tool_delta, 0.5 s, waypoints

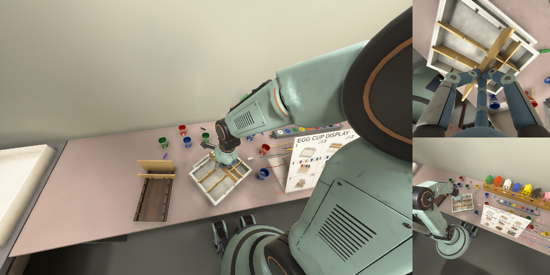R 75 567 270, 0 100 0, 75 0 66, 0, tips 0 -8 146, 5 5 145, -5 5 146. Base. Camera 685, 0 80 60, 100 0 0

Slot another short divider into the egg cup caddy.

R502498535501500500541t500531477i467479466m533479465 B500500500
